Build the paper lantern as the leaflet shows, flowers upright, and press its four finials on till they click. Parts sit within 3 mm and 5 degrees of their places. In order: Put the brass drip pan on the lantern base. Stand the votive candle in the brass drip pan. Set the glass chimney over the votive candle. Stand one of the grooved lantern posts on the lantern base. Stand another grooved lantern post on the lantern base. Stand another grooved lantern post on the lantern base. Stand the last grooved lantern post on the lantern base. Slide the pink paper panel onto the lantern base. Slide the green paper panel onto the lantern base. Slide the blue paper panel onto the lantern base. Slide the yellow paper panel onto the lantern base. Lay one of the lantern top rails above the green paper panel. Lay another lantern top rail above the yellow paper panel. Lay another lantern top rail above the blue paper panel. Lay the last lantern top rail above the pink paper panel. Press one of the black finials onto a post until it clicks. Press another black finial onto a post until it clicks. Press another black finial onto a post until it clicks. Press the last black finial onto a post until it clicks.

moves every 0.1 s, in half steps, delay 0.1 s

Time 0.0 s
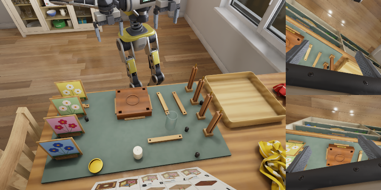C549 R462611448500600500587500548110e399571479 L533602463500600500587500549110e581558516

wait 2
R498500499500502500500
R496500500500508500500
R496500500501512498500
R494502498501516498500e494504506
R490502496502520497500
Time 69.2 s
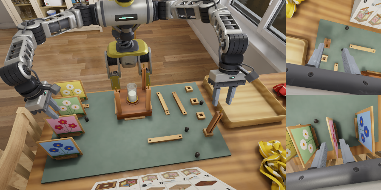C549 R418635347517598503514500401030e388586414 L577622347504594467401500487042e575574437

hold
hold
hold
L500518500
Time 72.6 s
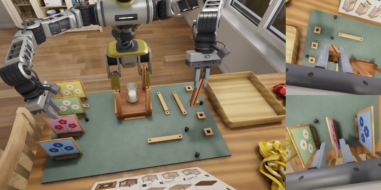C549 R418635347517598503514500401030e388586414 L556609359505594466401500487020e577560446

L394460556
L394460556
L395460557e460456510
L395462557
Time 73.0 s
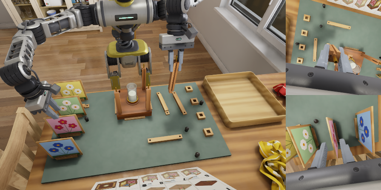C549 R418635347517598503514500401030e388586414 L530599373505594466401500486020e572552448

L393466558
L393472558
L393482558
L393492558
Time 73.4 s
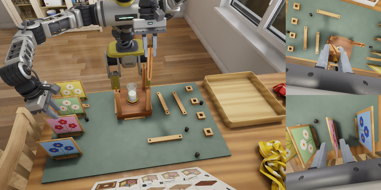C549 R418635347517598503514500401030e388586414 L507593385505594466401500486020e562543450

L393508558
L394524556499498502500e429480500
L404550551e431488497
L420572544e438500489
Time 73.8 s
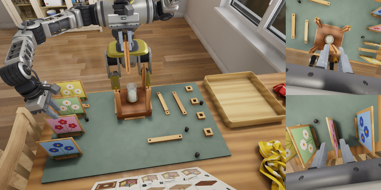C549 R418635347517598503514500401030e388586414 L484596397505594465401500485020e547538449

L439594533e446512480
L455608523e449518475
L472612515
L485606509
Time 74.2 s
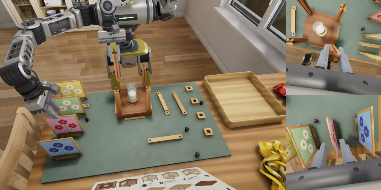C549 R418635347517598503514500401030e388586414 L471617404505594465401500485020e534540446

L492580505
L496550502
L499522502
hold
